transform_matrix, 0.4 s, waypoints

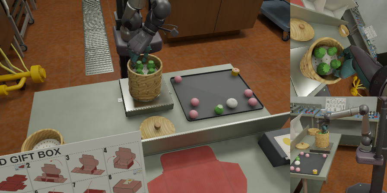R 505 -39 184, -12 -8 -99, 57 -82 0, 29, tips 15 16 124, 15 76 126, 7 44 68, -10 41 61, -22 40 55. Base. Camera 1258 -171 775, -68 14 -72, 21 98 0
matrix: 0.815 0.567 -0.120 0.505 0.561 -0.824 -0.081 -0.039 -0.145 -0.002 -0.989 0.184; gripper: 0.029; thumb: 0.015 0.016 0.124; index: 0.015 0.076 0.126; middle: 0.007 0.044 0.068; ring: -0.010 0.041 0.061; little: -0.022 0.040 0.055
base: 0.000 0.000 0.000

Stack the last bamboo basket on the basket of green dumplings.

matrix: 0.815 0.567 -0.119 0.504 0.562 -0.824 -0.079 -0.040 -0.143 -0.002 -0.990 0.225; gripper: 0.033; thumb: 0.015 0.014 0.124; index: 0.015 0.080 0.125; middle: 0.006 0.043 0.074; ring: -0.010 0.041 0.064; little: -0.021 0.039 0.059
